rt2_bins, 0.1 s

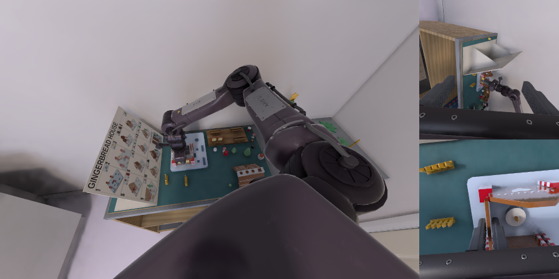R 490 -160 60, 0 0 -100, 87 -50 0, 10. L 262 440 364, 66 -56 -50, 45 -23 86, 110. Base. Head -38 52. Camera 112 -44 717, 48 -38 -79, -61 -79 0

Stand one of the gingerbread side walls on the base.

0 128 128 128 128 128 128 211 128 128 128 128 128 128 0 128 128 128 128 128
